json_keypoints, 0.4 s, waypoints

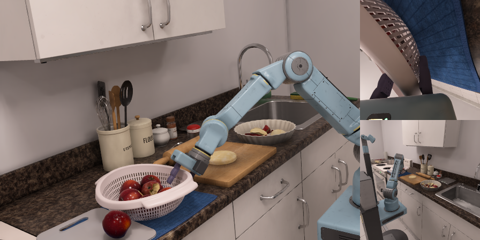R 466 522 955, 27 61 -74, -29 -68 -67, 42. Base. Camera -316 1396 1448, 64 -73 -24, -77 -63 -11
{"arm": {"points": [433.7, 448.4, 1044.3, 474.8, 543.1, 975.7, 456.6, 500.8, 934.3]}, "base": [0.0, 0.0, 0.000]}

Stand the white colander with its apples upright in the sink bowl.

{"arm": {"points": [434.2, 448.8, 1043.8, 469.5, 530.0, 962.1, 463.0, 515.0, 947.3]}, "base": [0.0, 0.2, 0.000]}
